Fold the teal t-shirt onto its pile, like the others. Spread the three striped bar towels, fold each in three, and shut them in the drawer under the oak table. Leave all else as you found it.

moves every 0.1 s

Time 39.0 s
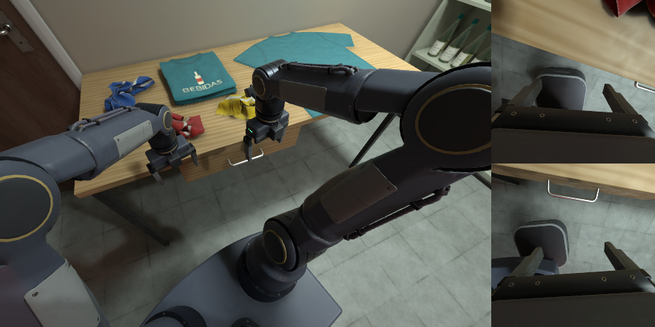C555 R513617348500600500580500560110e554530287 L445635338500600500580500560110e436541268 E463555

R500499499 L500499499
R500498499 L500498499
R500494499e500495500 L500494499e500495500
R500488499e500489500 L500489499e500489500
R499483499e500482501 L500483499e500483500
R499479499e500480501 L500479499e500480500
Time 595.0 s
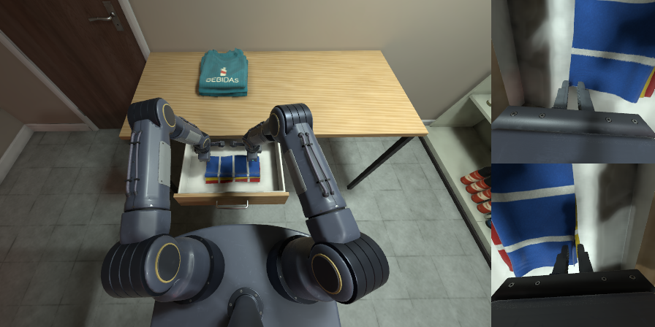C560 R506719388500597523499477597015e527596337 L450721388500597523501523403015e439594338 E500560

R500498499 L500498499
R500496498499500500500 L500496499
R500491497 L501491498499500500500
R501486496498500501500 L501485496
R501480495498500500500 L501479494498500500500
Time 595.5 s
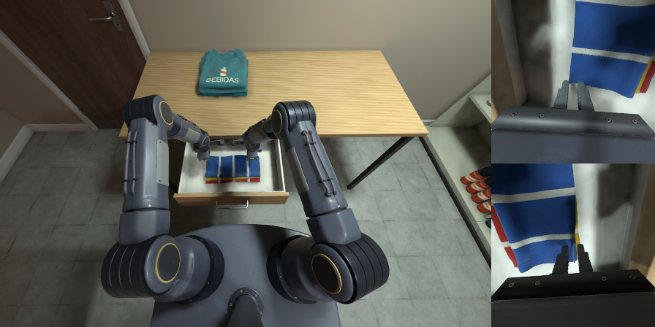C560 R506715387499598521499479598015e529593336 L450716387500598522501522402015e439592338 E500560

R502475493497500500500 L501474492497500500500
R503472490496500500500 L501472490496500500500
R506470488496500500503 L500470487496500500503
R507470487496500500500 L501470485495500500500
R507470486496500500500 L502471484495500500500
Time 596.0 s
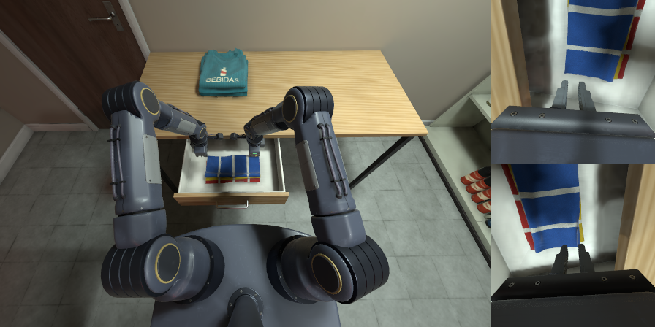C560 R508701382500599515499485599018e534581334 L450702382500599514501514401018e435579334 E500560

R508472486495500500500 L501475484496500500500
R510473486496500500500 L502477484496500500500
R511474487496500500500 L501479484496500500500
R512475487497500500504 L502482484497500500504
R514475489497500500500 L502483484497500500500
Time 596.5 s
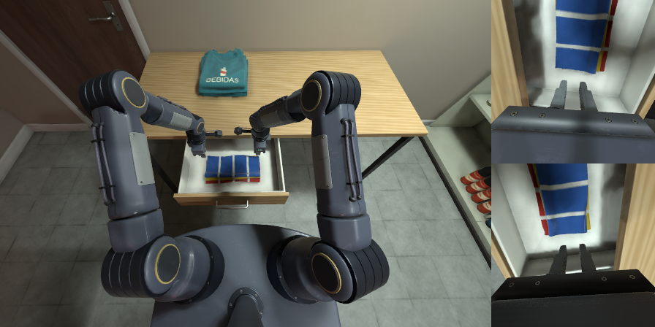C560 R514687375500600509499491600022e541569330 L451691374500600508501508400022e433569329 E500560

R517475490497500500503 L502484483497500500503
R519476491497500500500 L502485484497500500500
R522477491497500500500 L502486483497500500500
R524478491497500500500 L503487483497500500500
R524480492497500500504 L502489484497500500504
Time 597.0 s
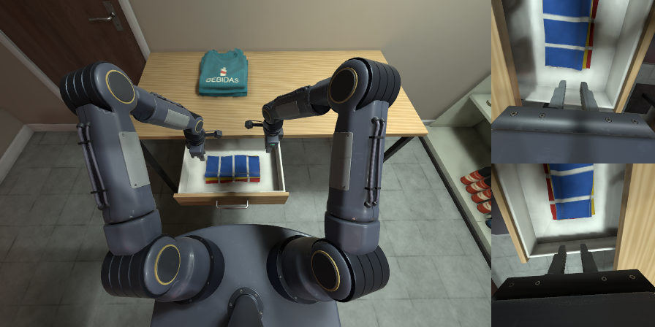C560 R524676371500600503499497600029e552560325 L452684366500600503501503400029e432562324 E500560

R523482493497500500500 L502492485497500500500
R521484494 L502494486
R516489495498500500500 L502496489499500500500
R510493496 L501497493499500500500
hold
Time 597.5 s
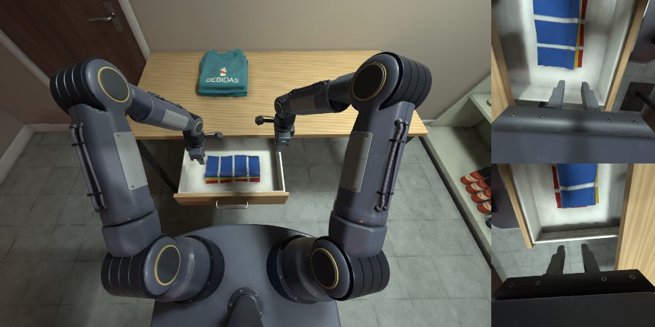C560 R532670369500600500499500600029e559555321 L453682361500600500501500400029e432558322 E500560

R501499499
hold
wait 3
L499500499
hold
hold
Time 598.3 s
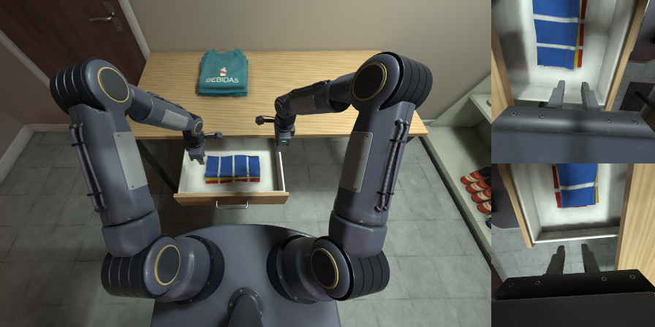C560 R532670369500600500499500600029e559555321 L452682361500600500501500400029e431559322 E500560

R500499499
hold
L500499498
L501499493
L501499487501500500495
L502500480502500500500
L502501473503500500491
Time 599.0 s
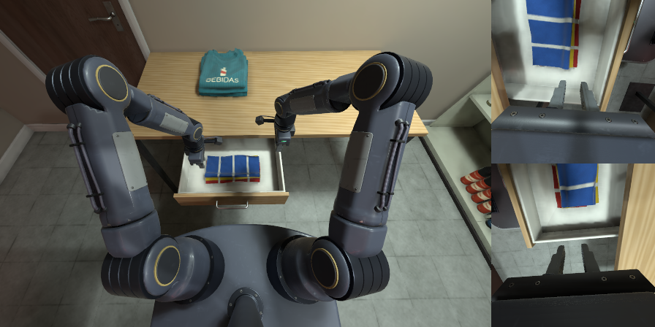C560 R532670369500600500499500600029e559555321 L453682355500600502501502400020e432556320 E500560

L502502469503500500500
L502502467504500500495
L502503467504500500500
L502505468503500500495
L501506469503500500500
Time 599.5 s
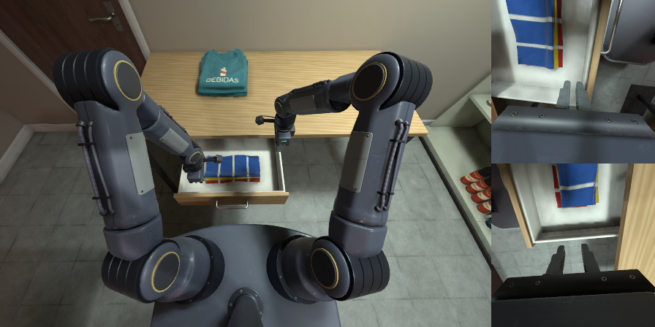C560 R532670369500600500499500600029e559555321 L454685339500600508501508400010e442550317 E500560

L501507469503500500500
L501510468504500500500
L501514466504500501497
L501518469504500501500e561527508
L500521473504500500495e552536511
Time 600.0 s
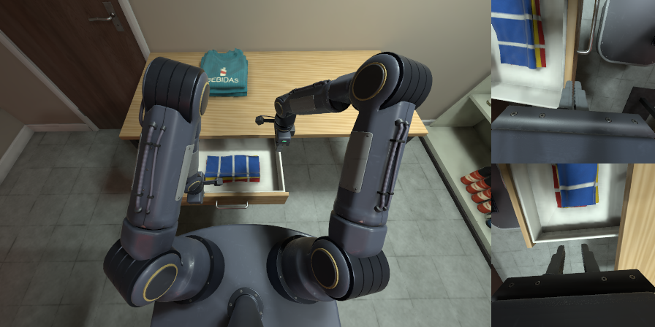C560 R532670369500600500499500600029e559555321 L454692323500599515501515401000e470556319 E500560

L499524482505500500500e542542513
L500526490505500500500e535545513
L500531497505500500500e528550514
L500533500505500500500e523552512
L500530503505500500500e516545509
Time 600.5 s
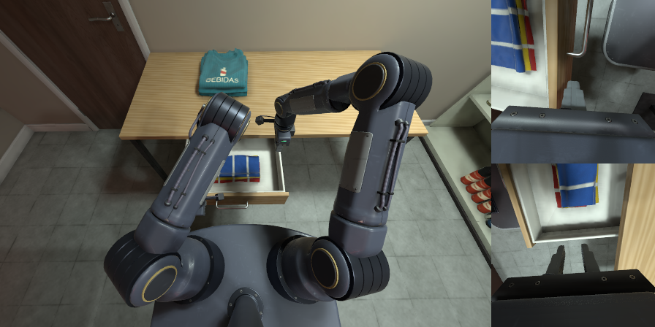C560 R532670369500600500499500600029e559555321 L454707320499597523501523403000e488580325 E500560

L500523505504500500500e510534505
L500515509504500500500e505521503
L500508511503500500500e500510502
L500503508e500504500
hold
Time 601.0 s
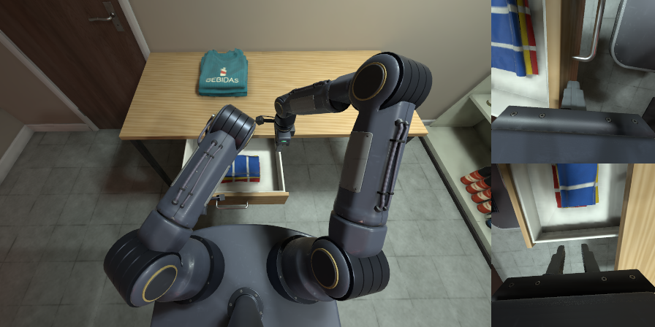C560 R532670369500600500499500600029e559555321 L454713324499596528501528404000e491590326 E500560

hold
hold
L499500503501500500500
L499500507502500500500
L499500513503500500500
L499500520504500500500
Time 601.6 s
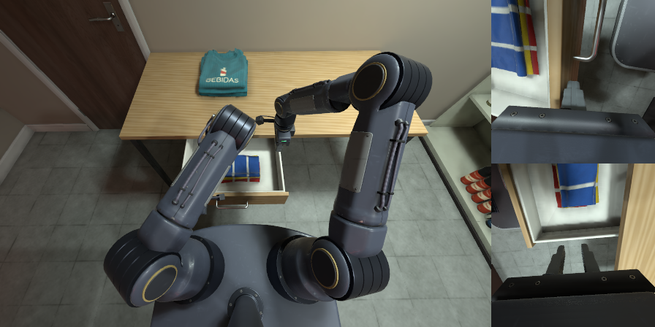C560 R532670369500600500499500600029e559555322 L454713325499596528501528404000e490590327 E500560

L499500528506500500500
L499500531507500500500
L499499531507500500500
L499499531507500500500
L499499531508500500500
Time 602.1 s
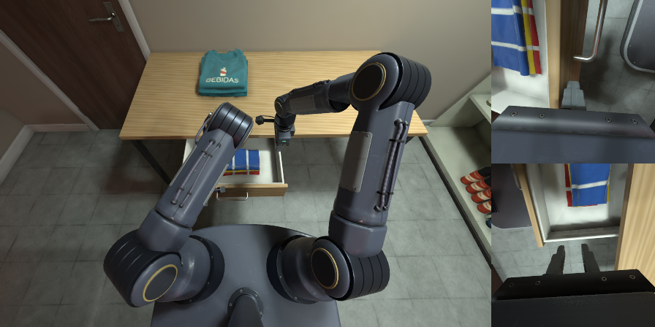C560 R532670370500600500499500600029e559555322 L454713336499594534501534406000e489589328 E500560

L499499531508500500500
L499499530508500500500
L499499531508500500500
L499499531507500500500
L500498532506500500500
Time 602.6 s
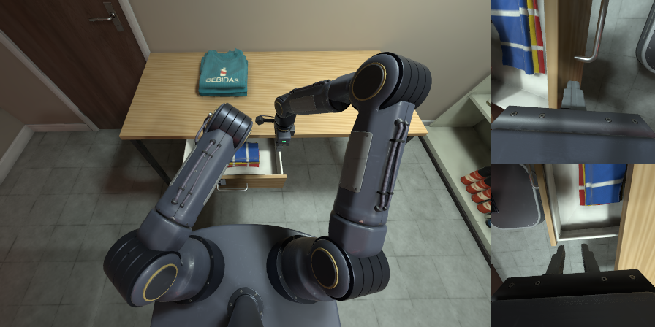C560 R532670370500600500499500600029e559555322 L454713347499591542501542409000e488590328 E500560

L500498530506500499500
L500498531507500499500
L500498531507500500500
L500498531506500500500
L500498530506500500500
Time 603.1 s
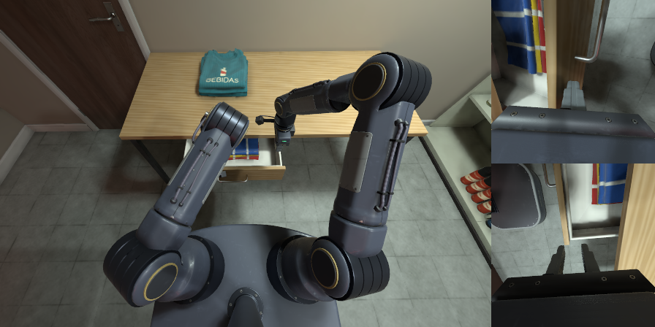C560 R532670369500600500499500600029e559555322 L454713359499588547501547412000e486590330 E500560

L500498530506500500500
L500498531506500500500
L500498531506500500500
L500498531506500500500
L500498530506500500500
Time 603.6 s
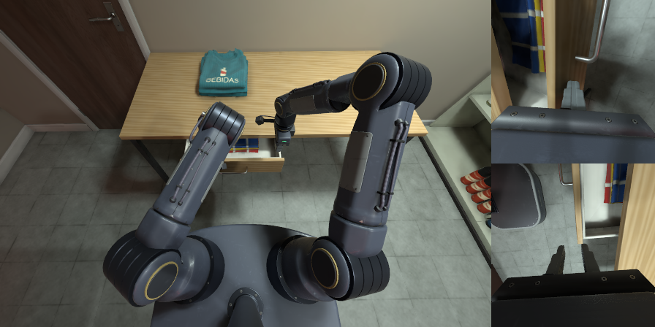C560 R532670369500600500499500600029e559555322 L453713370499586551501551414000e484592331 E500560

L500498530506500500500
L500497530506500499500
L500497530
L500497530505500500500
L500497530
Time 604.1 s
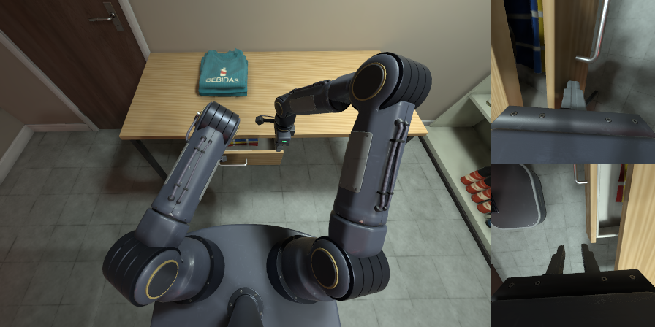C560 R532670369500600500499500600029e559555321 L453714381499583555501555417000e481593332 E500560

L500497529505500500500
L500497530
L500497529504500499500
L500497528504500499500
L500497526
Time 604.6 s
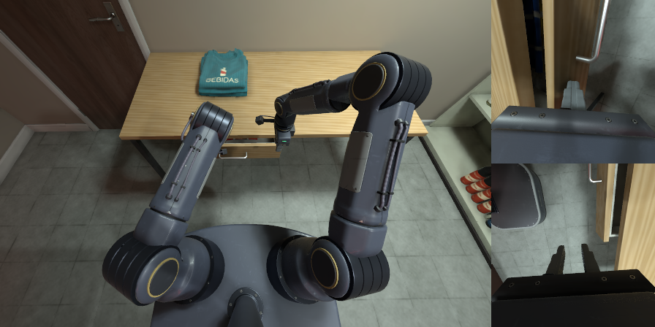C560 R532670369500600500499500600029e559555321 L453714392499582558501558418000e477595334 E500560

L501497522504500500500
L501497518
L501497513
hold
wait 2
L501497509
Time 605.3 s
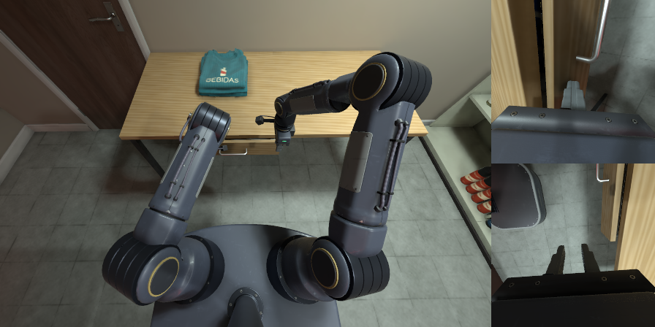C560 R532670369500600500499500600029e559555321 L453714396499581559501559419000e476596335 E500560

L501497511
L501497513503500499500
L501497515
L501497516
L501497516503500500500
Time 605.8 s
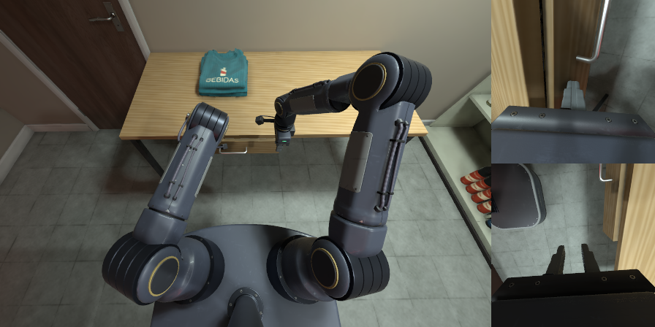C560 R532670369500600500499500600029e559555321 L453714399499581559501559419000e474596336 E500560

L501497517
L501497517504500499500
L501497516
L501497515
L501497513
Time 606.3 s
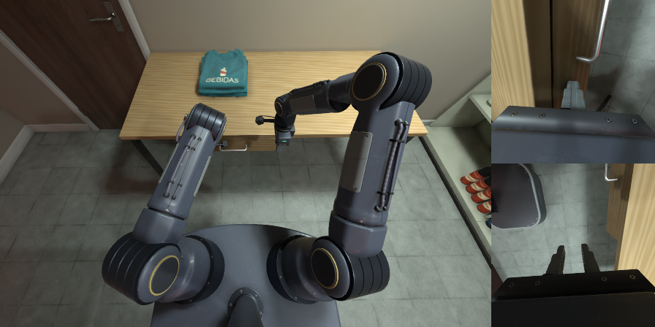C560 R532670369500600500499500600029e559555322 L453714403499580560501560420000e473597336 E500560

L501497514
hold
hold
L501497508
L501496501502500500500
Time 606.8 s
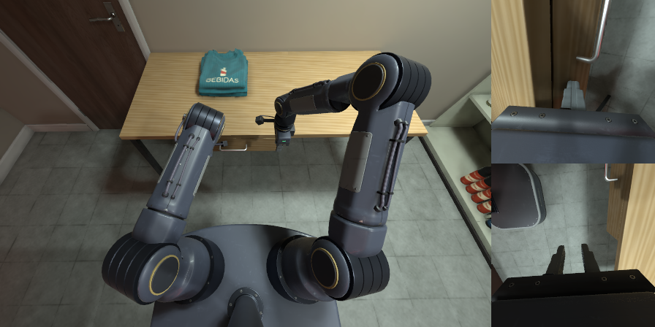C560 R532670370500600500499500600029e559555322 L453714403499580560501560420000e472597337 E500560

L501495491501500500500
R500498498500500500503 L501493479499500500510
R500498498 L501492470497500500507
R500499499500500500512 L500490470495500499520
L500486472493500499500
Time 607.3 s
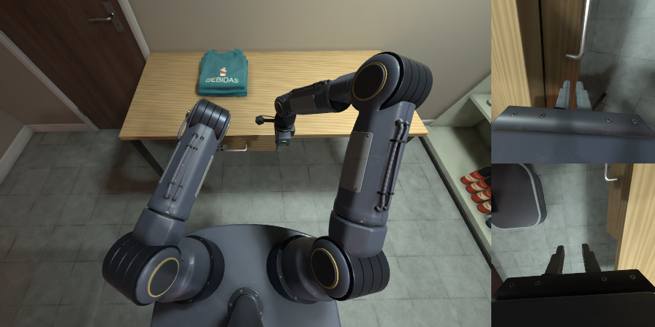C560 R532670369500600500499500600038e559555321 L453710393499582557501557418006e475591334 E500560

R500500499500500500512 L500480474491500500528
L500474476490500500500
R500499499501500500509 L500469477490500500532
L500469480490500500500
R499499499500500500512 L501469481490500500518
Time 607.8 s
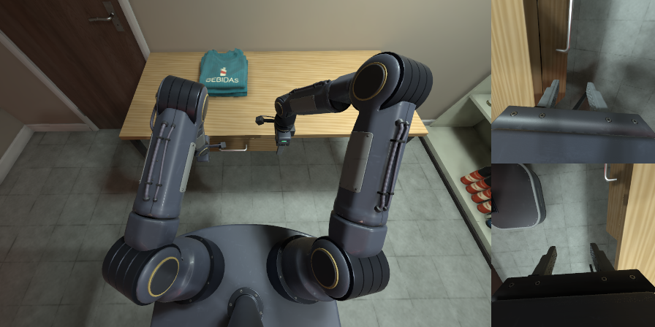C560 R532670369500600500499500600059e559555321 L454698381499590543501543410048e464571330 E500560

L500471483489500500500
R500499499500500500512 L500473484487500499516
R500499499 L499473486487500499500
R500499499500500500512 L499472487487500500516
L500472487487500500500
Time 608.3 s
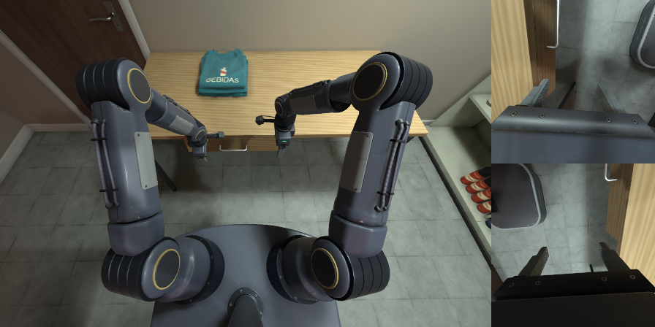C560 R532670369500600500499500600096e560555321 L454683373499597523501523403092e439558323 E500560

R500500499500500500509 L501473487487500500512
L500475489488500499500
R500499499500500500505 L501478491489500499506
L500483494491500500500
L501488495494500500500
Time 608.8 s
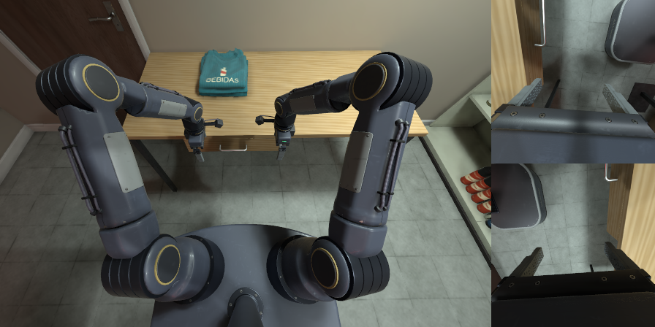C560 R532670369500600500499500600110e559555321 L454671369500600503501503400110e430555319 E500560

L500493497497500500500
hold
hold
hold
hold
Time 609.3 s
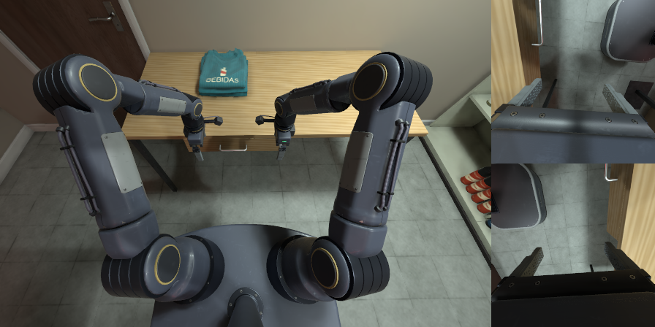C560 R532670369500600500499500600110e559555321 L454670368500600500501500400110e429555318 E500560

hold
hold
hold
hold
hold
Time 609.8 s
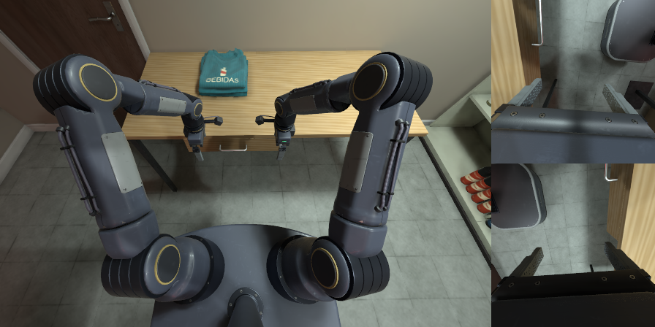C560 R532670369500600500499500600110e559555321 L454670368500600500501500400110e429555318 E500560

done
